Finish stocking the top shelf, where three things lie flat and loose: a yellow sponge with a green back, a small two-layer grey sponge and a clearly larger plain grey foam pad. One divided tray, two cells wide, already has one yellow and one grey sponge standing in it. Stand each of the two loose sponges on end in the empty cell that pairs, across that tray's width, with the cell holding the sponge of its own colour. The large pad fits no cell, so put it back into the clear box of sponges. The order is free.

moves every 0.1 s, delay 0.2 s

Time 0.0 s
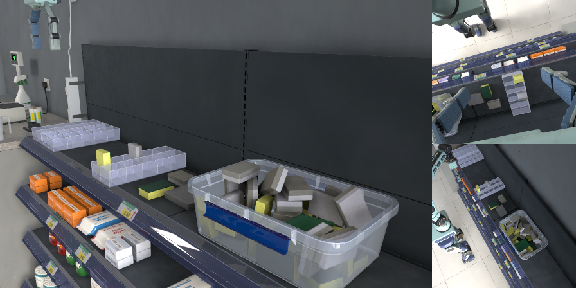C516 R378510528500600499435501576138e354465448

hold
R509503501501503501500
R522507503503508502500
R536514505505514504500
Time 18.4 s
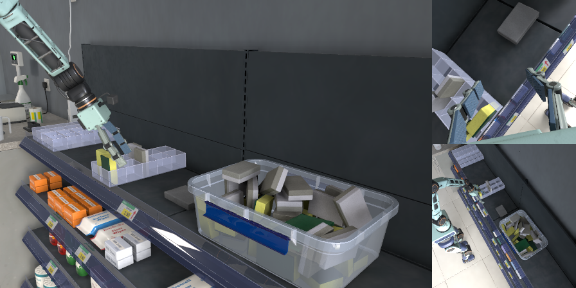C516 R433590529547588504495507400093e365472471

R554509490497528501500
R553512491496527500500e542530528
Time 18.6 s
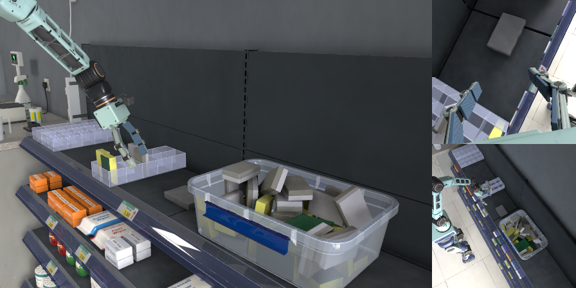C516 R445591526544590493475505403102e372476478

R551515491496528498500e549535523
R543517491497526497500e544536518
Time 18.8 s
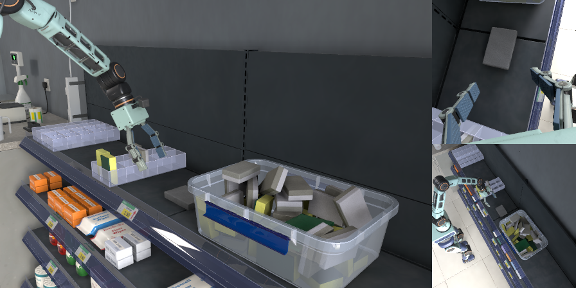C516 R453592524541590484459503409108e375479482

R528518494497521496500e533532514
R514513497498513497500e520522509
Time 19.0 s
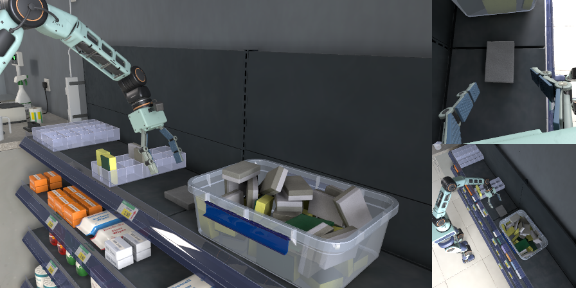C516 R467597521536589470437499423108e391491489

R506506499499506498500
hold
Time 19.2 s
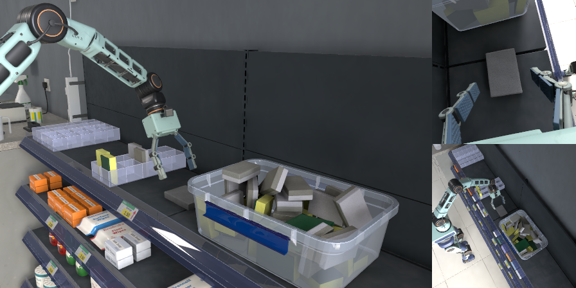C516 R471600520533587464428499431108e395495490

hold
hold
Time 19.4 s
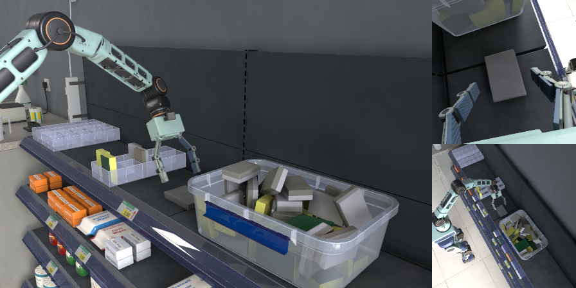C516 R473602520532587462424499435108e397498491

R502517499
R503532497e512513504
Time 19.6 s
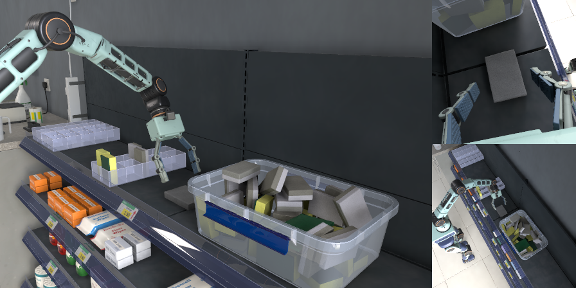C516 R473601520533586462424500435108e397497491

R504534496e515514501
R504524497
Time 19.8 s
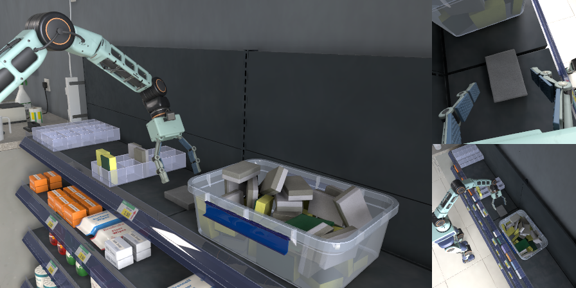C516 R473606520533586462424500435108e399500492

R502511498
R500503500
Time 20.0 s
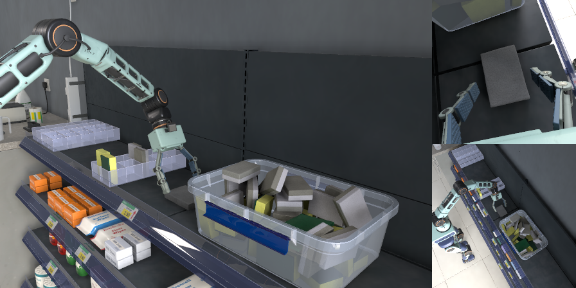C516 R474613519533586462424499435108e402503492

hold
R499500500500500500460
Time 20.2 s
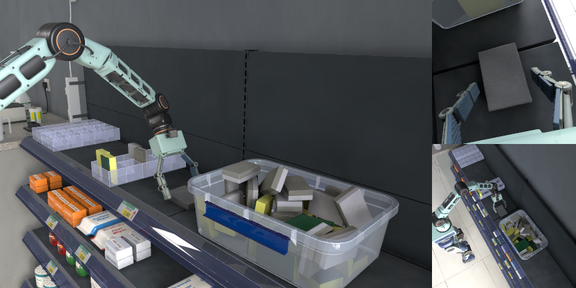C516 R474615519533586462424500434108e402503492

R499500501500500500460
R500500501500500500460
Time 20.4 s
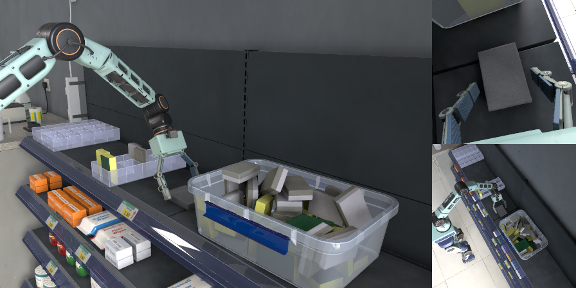C516 R474615518533586462425500434108e402503492

R500500500500500500467
hold
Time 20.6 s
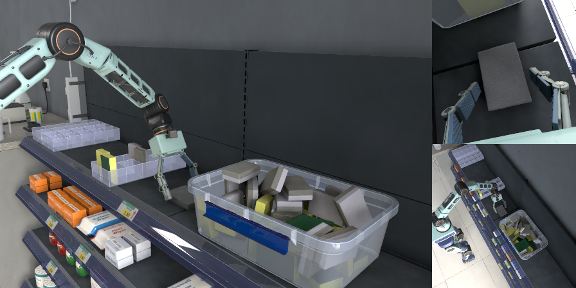C516 R474615519533586462425500434092e402503493

hold
hold
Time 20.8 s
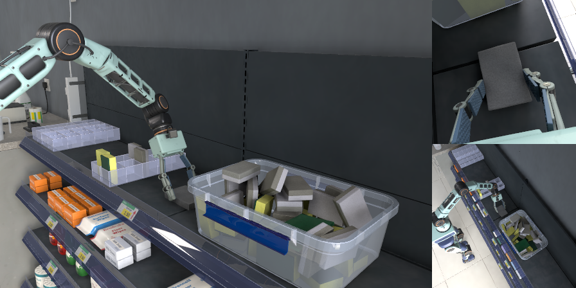C516 R474614519533586462424500434068e402503492

hold
R500489500
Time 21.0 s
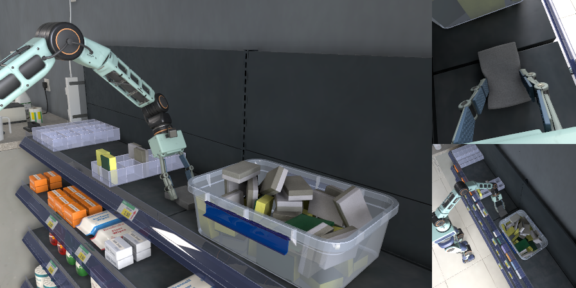C516 R474614519533586462425500434067e402503492

R501476499
R504460494
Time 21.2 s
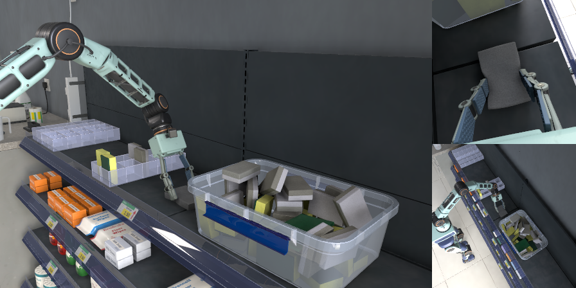C516 R474613519533586462425500434066e401502492

R507451489500499500500
R510449483
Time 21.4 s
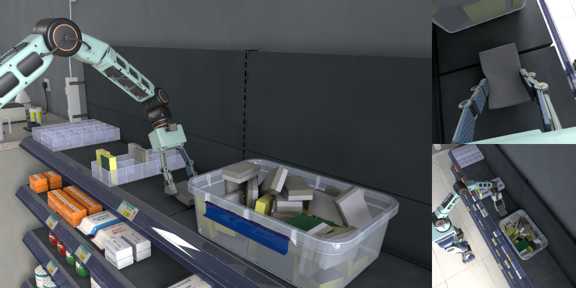C516 R475605518533586462425500434066e400498489

R513451478500499500500
R515454474
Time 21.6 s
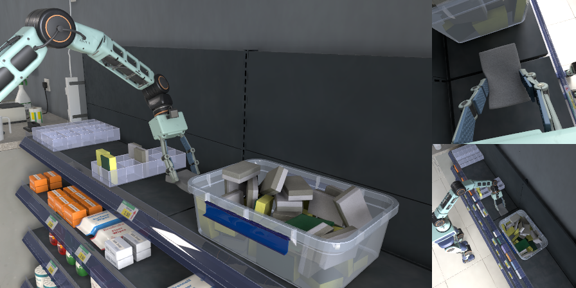C516 R477593514533586462425500434066e398493484

R518455471500499500500
R519458468
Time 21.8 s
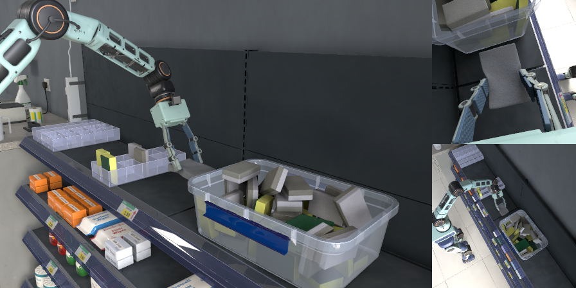C516 R480583509534587463426500433066e397489479

R521460467500499500500
R521464465499499500500
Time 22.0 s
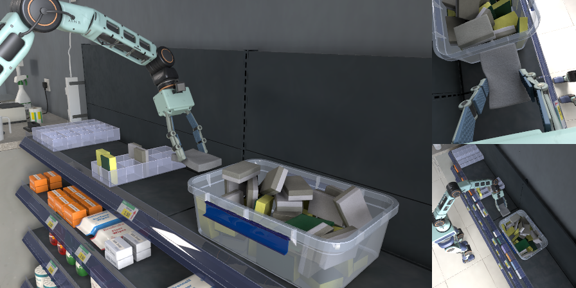C516 R484574502534587463426500433066e396485474

R523466462499499500500
R524471461500498500500
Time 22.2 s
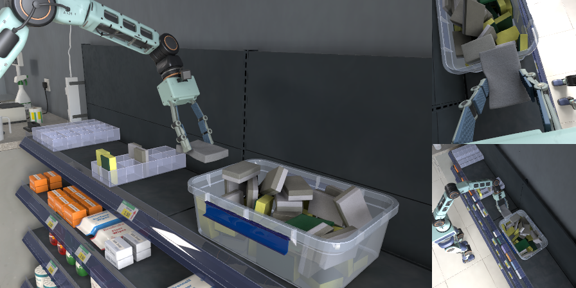C516 R488566494534587464427500432066e396483469

R526475459
R528487457499499499500
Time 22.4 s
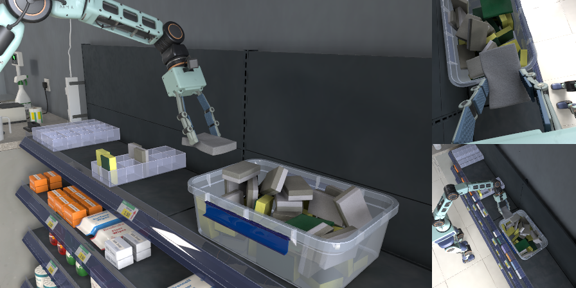C516 R493559486534587464428500431066e396481465

R527500458499499499500
R520513470
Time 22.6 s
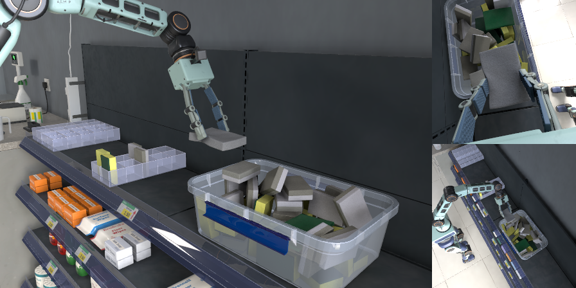C516 R499556476535587464428500430066e397481461

R511519485500499500500
R504514496
